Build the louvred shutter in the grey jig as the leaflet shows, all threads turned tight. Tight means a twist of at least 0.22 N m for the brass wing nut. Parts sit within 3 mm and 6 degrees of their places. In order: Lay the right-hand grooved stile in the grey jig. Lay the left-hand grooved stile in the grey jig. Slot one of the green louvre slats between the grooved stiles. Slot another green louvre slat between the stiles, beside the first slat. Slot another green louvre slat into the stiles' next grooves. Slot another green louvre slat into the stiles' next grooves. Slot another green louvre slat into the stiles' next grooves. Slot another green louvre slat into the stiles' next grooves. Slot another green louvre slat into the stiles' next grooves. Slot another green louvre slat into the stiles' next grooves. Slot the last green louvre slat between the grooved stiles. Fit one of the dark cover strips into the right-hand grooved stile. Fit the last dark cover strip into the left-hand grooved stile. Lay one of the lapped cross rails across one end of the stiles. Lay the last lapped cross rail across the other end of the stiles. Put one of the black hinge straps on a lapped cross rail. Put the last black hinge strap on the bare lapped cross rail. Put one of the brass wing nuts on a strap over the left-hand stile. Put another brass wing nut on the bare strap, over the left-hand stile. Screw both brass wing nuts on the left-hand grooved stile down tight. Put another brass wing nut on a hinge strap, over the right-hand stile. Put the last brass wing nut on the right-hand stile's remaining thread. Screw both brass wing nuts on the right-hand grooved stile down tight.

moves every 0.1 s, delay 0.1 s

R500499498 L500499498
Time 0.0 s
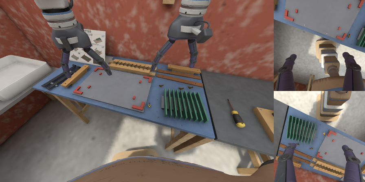C549 R534548320500600500400500490126t500426646i500574647e572477276 L455553315500600500600500509126t500575646i500426647e424480267

B501501497
B503504490
B507509479
R499499500 B511513468
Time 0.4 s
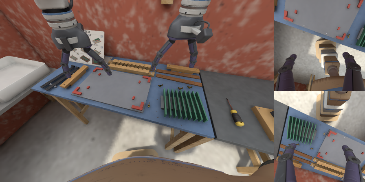C549 R533548320500600500400500490126t500426646i500574647e572477277 L455553315499600500600501509126t500575646i500426647e423480267

B515517457
B518521447
L499499499 B520524439
B523526433
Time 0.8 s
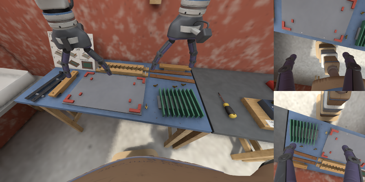C549 R534548320500600500400500490126t500426646i500574647e572477277 L455553315500600500600500509126t500575646i500426647e424480268

B526529427
B528531422
B529532416
B529532415
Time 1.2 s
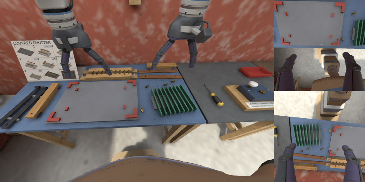C549 R534548320500600500400500490126t500426646i500574647e572477277 L455553315500600500600500509126t500575646i500426647e424480268

B529532416
B529532418
B529532419
B527530423
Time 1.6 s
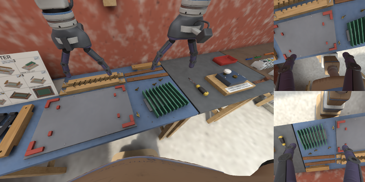C549 R534548320500600500400500490126t500426646i500574647e572477277 L455553315500600500600500509126t500575646i500426647e424480268

B524527430
B522525436
B519521446
B516518454
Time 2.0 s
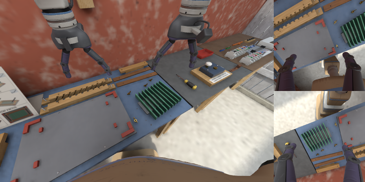C550 R534548320500600500400500490126t500426646i500574647e573477277 L455553315500600500600500509126t500575646i500426647e424480265

B511514465
B508510475
B505506486
hold
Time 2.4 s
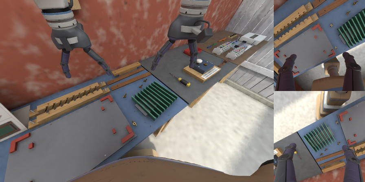C550 R534548320500600500400500490126t500426646i500574647e573476276 L455553315500600500600500509126t500575646i500426647e424480267

hold
hold
hold
hold
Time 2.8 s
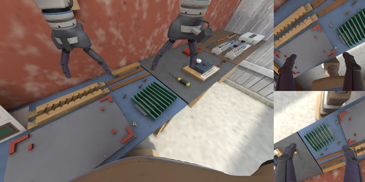C549 R534548320500600500400500490126t500426646i500574647e572477276 L455553315500600500600500509126t500575646i500426647e423480267

R516511495500504500500 L485511505500487500500t500495500i500506500
R534524491500509500500 L470523510500474500500t500488500i500512500
R547533489500512500500 L460532515500465500500t500488500i500512500
R551536487500513500500 L456535517500462500500t500490500i500511500
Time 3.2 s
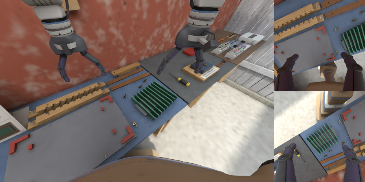C549 R545557317500600500400500501126t500426646i500574647e586480278 L446561319500600500592500538111t500564646i500436647e416485272

R553537486500513500500e552520498 L453536516500460500500t500493500i500511500
R553538486500514500500e548522495 L453536516500460501500t500495500i500511500
R552537486500514499500e544524493 L453536516500460501500t500495500i500511500
R551536487500513499500e541527492 L453537517501460501500t500494500i500511500
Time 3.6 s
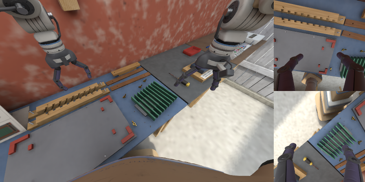C549 R566573312499600500402499520126t500426646i500574647e607490276 L427576327500600499557501582091t500557646i500449647e405496277

R543530489500511499500e533524492 L454536517501460501500t500493500i500511500
R534524490500509499500e525520493 L454536517501460501500t500492500i500511500
R523516493500506499500e516513496 L453536517501460500500t500492500i500505500
R513508496500503499500 L453536517501461500500t500492500i500505500
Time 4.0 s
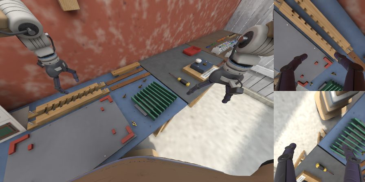C550 R581584308499600500405499533126t500426646i500574647e619498272 L408592334500600499504501600071t500548646i500460647e398509282

R505502498 L453536517501460501500t500492500
R501500498 L454536516501461501500t500492500
L463530514501468501500t500500499i500507499
L474523510501478501500t500493499i500516497
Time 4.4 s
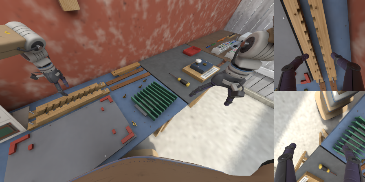C550 R583585308500600500406500533126t500426646i500574647e620499272 L390607341500600499452501588059t500539646i500463647e401525288

L488515506501489501500t500497499i500504499
L497508501501496500500t500497500i500496500
L501503499
L501500498i500494501
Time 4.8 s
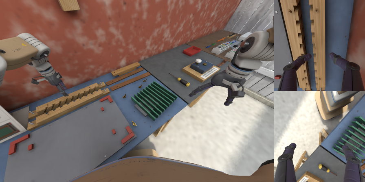C550 R583585308500600500406500533126t500426646i500574647e620499272 L386612343501600499443501582054t500537646i500466646e404531290

hold
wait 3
R500498498 L501498496
L501497495
R500498498
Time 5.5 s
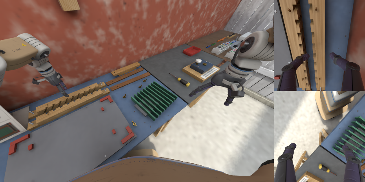C550 R583585308500600500406500533126t500426646i500574647e620499272 L387612343500600500444500583056t500537646i500464647e404531290

hold
hold
L500511497
L499523497
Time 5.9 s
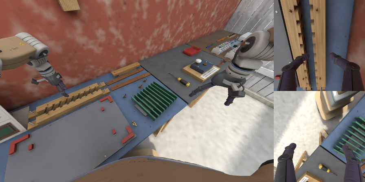C550 R583585308500600500406500533126t500426646i500574647e620499272 L387611343500600500444500583056t500537646i500464647e403530290

L499526497
L500520498t500494500i500506500
L500513497t500488500i500512500
L500507497t500488500i500512500
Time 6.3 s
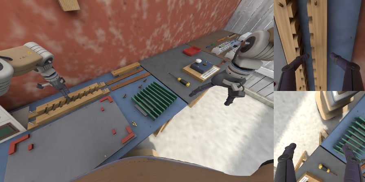C550 R583585308500600500406500533126t500426646i500574647e620499271 L386621343500600499444501583055t500536646i500465647e404536290

Lt500497499i500505499
Lt500491497i500515495
Lt500482494i500529489
Lt500476491i500536485
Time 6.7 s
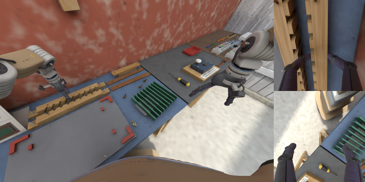C550 R583585308500600500406500533126t500426646i500574647e620499272 L386623343500600500444501583039t500528645i500472646e404538291

hold
Lt500476491i500536485
L500496497
L501484497
L501469497
R500498498 L502459496
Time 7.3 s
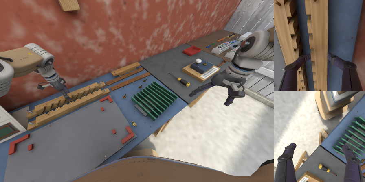C550 R583585308500600500406500533126t500426646i500574647e620499271 L386619343500600500444500583038t500527645i500472646e403537290

L503457492
L508468478499499500500
L513480465
L517489455500501500500e452482465
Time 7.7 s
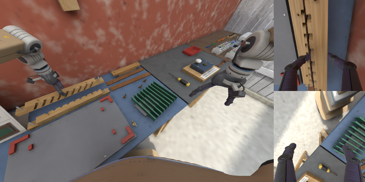C550 R583585308500600500406500533126t500426646i500574647e620499271 L388606338500600499443500582038t500527645i500472646e398525287

L520494450e459486464
L522497447e467491467
L522498448e476492472
L521499449e481493475
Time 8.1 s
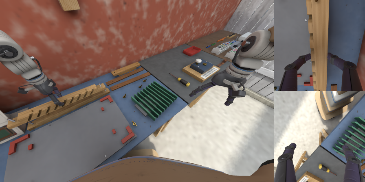C549 R583584308500600500406500533126t500426646i500574647e620499272 L397604316499600501444499583038t500527645i500472646e377517269

L520502451e485498480
L515511462e490506489
L510519477e495511498
L505521489e499512504
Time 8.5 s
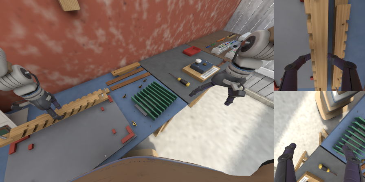C549 R583584308500600500406500533126t500426646i500574647e620499272 L403608302500600500444499583038t500527645i500472646e372519263

L502517496e501508505
L500509499e500506503
L500504498e500505502
Le502500502
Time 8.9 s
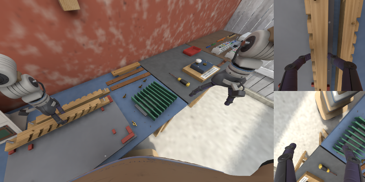C549 R583584308500600500406500533126t500426646i500574647e620499272 L403614300500600500444500583038t500527645i500472646e372522264

L501498499
hold
hold
hold
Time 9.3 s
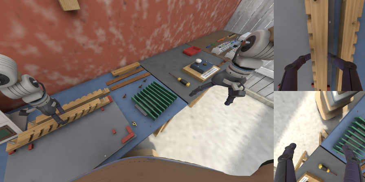C549 R583584308500600500406500533126t500426646i500574647e620499272 L403614301500600500444500583038t500527645i500472646e372521264

hold
L500498500
hold
hold
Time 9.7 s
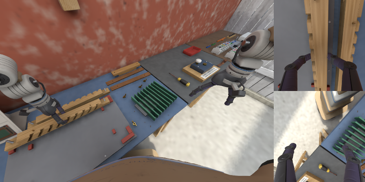C549 R583584308500600500406500533126t500426646i500574647e620499272 L403614301500600500444500583038t500527645i500472646e372521264

hold
hold
hold
hold
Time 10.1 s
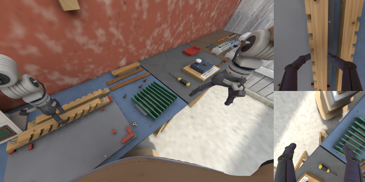C549 R583584308500600500406500533126t500426646i500574647e620499272 L403614301500600500444500583038t500527645i500472646e372521264

hold
hold
L500498499
L500500499501500499500
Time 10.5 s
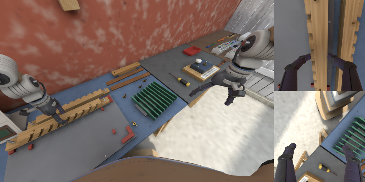C549 R583584308500600500406500533126t500426646i500574647e620499272 L403614301500600500444500583038t500527645i500472646e372521264

L501502499501500498500
L501503499500500498500
L501503499500500498500
L501502499
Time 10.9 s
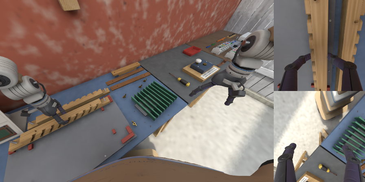C549 R583584308500600500406500533126t500426646i500574647e620499272 L404616301503600500444502583038t500527645i500472646e371523264

L500501499
L499500498
L499500498
L500501499
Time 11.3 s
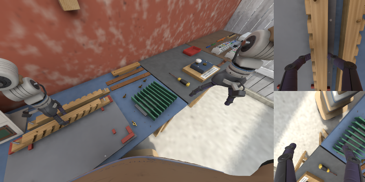C549 R583584308500600500406500533126t500426646i500574647e620499272 L403617301503600500444502583038t500527645i500472646e371524263

L501501500
L501501500
L500501500
L500502500
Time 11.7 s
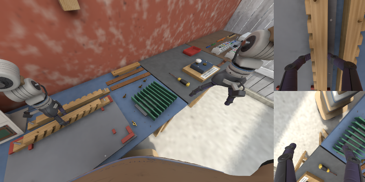C549 R583584308500600500406500533126t500426646i500574647e620499272 L403618301503600500444502583038t500527645i500472646e371524264

L501502501
hold
L501499500
hold
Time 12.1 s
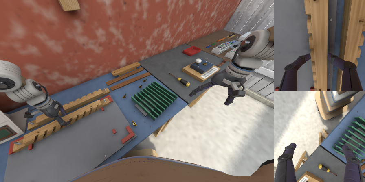C549 R583584308500600500406500533126t500426646i500574647e620499272 L403620301503600500444502583038t500527645i500472646e371525264

hold
L502498501t500481494i500530489
L502499501t500493498i500512497
Lt500501500i500499500
L502499501t500503500i500497500
L502499501500500500500t500505500i500496500
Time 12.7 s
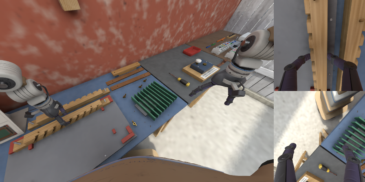C549 R583584308500600500406500533126t500426646i500574647e620499272 L403620302503600500444502583042t500528645i500470646e371525265

Lt500507500i500496500
Lt500505501i500496500
Lt500503501i500498500
L500499498
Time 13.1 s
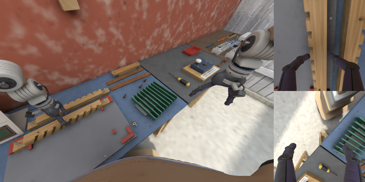C549 R583584308500600500406500533126t500426646i500574647e620499272 L404620302503600500444502583053t500535646i500465646e371525265

Lt500501500
L500499498
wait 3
L500488499
L500478500t500501500i500498500
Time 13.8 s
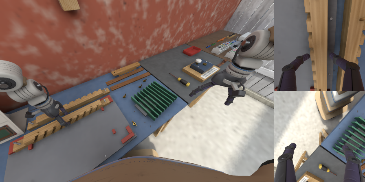C549 R583584308500600500406500533126t500426646i500574647e620499272 L404618301503600500444502583054t500536646i500465646e371524264

L498471509
L495473523500500501500
L491482541500500502500
L489493553
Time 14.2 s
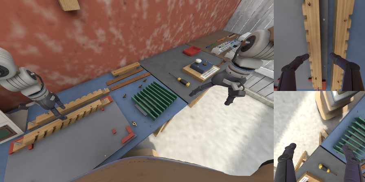C549 R583584308500600500406500533126t500426646i500574647e620499272 L402609311502600500444501583056t500536646i500464646e375520268

L490500550500500502500
L492503536
L495505518
L498506506
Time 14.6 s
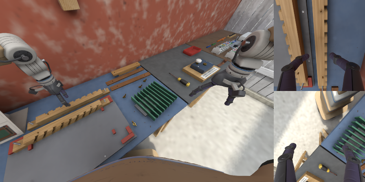C550 R583584308500600500406500533126t500426646i500574647e620499271 L398609326501600499444501583057t500537646i500463646e384520276

L499504499
hold
hold
hold
L499511498e502505503
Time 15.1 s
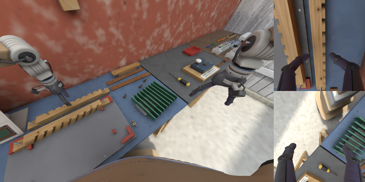C549 R583584308500600500406500533126t500426646i500574647e620499271 L398611327500600500444500583057t500537646i500463646e385522278

L497522498e503510505
L497525498e502514505
L499520498t500494500i500506500e501515504
L500512498t500488500i500512500e501512503
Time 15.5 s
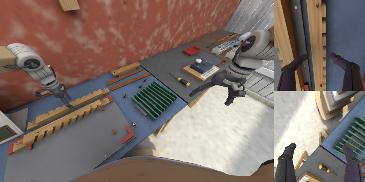C550 R583584308500600500406500533126t500426646i500574647e620499271 L397620327500600500444501583056t500537646i500463646e385526279

L500506498
L500502499t500498500i500503500
Lt500494498i500514497
Lt500484494i500527490
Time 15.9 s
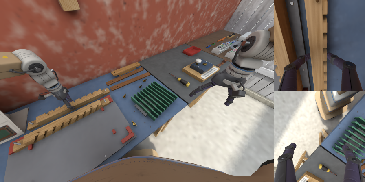C549 R583584308500600500406500533126t500426646i500574647e620499272 L397622327500600500444500583042t500528646i500470647e385528279

L500499499t500477491i500536485
Li500534486
Lt500475491i500536485
Lt500476491
hold
hold
L500497499
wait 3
L501479498
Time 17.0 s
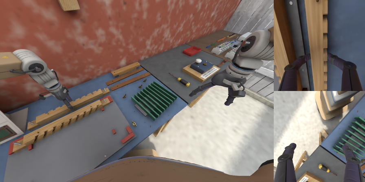C550 R583584308500600500406500533126t500426646i500574647e620499271 L397623327500600500444500583038t500527645i500472646e385528279

L501461499
L501454499
L500461498
L500473498
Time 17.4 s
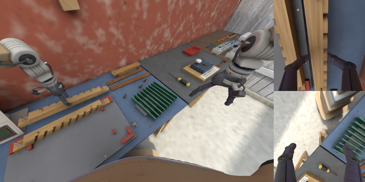C550 R583584308500600500406500533126t500426646i500574647e620499271 L397610326500600500444500583038t500527645i500472646e384520277

L500483499
L501492499
hold
hold
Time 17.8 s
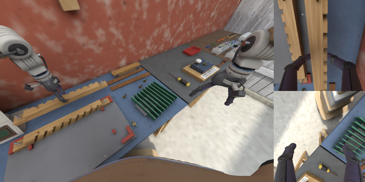C550 R583584308500600500406500533126t500426646i500574647e620499271 L397604327500600500444500583038t500527645i500472646e385518276

hold
hold
hold
L500499498
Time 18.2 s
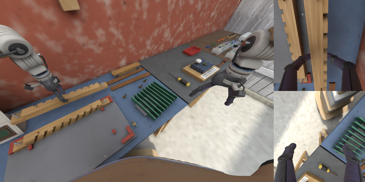C550 R583584308500600500406500533126t500426646i500574647e620499271 L397604327500600500444500583038t500527645i500472646e385518276

hold
L500498499
hold
hold
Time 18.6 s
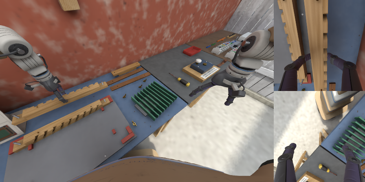C550 R583584308500600500406500533126t500426646i500574647e620499271 L397604326500600500444500583038t500527645i500472646e385518276

hold
B497503508
B493507521
B487512537
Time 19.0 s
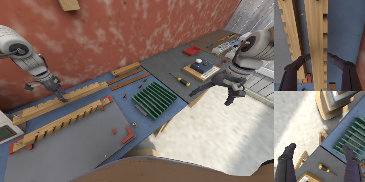C550 R583585308500600500406500533126t500426646i500574647e619499271 L397604326500600500444500583038t500527645i500472646e383518274

B482516550
B477520562
B475522569
B473523574
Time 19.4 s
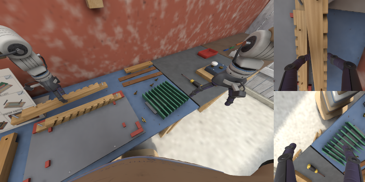C550 R583584308500600500406500533126t500426646i500574647e618499273 L397604326500600500444500583038t500527645i500472646e382518272

B471524577
B472524575
B474523570
B477520562
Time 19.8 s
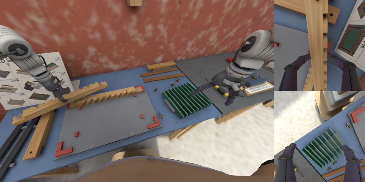C550 R583584308500600500406500533126t500426646i500574647e618499273 L397604326500600500444500583038t500527645i500472646e382518272

B483515548
B488511534
B493506519
hold
